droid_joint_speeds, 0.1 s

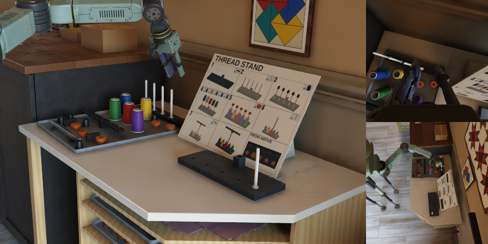R joints -44 101 89 84 103 73 128, 924 36 196, 49 8 -87, 16 -99 0, 30. Torso joints 604. Base. Camera -231 -1182 538, 67 68 -30, 72 -69 2

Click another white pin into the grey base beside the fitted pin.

[-0.05, -0.15, 0.11, -0.10, 0.09, -0.17, 0.11, 0.75, 0.000, 0.000, 0.000, 0.00]
